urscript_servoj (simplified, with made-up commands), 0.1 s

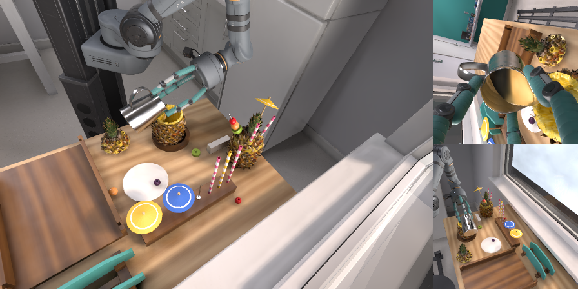R joints 40 -47 39 126 -66 97 -9, 286 -264 189, -66 -67 -35, -49 73 -47, 70. Torso joints 731. Base. Camera 463 -759 638, 2 64 -77, 98 15 15
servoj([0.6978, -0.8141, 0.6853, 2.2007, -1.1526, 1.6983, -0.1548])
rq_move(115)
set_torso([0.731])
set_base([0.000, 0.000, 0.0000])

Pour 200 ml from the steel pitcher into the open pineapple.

servoj([0.6806, -0.8015, 0.7362, 2.1782, -1.1702, 1.7320, -0.1497])
rq_move(155)
set_base([0.000, 0.000, 0.0001])
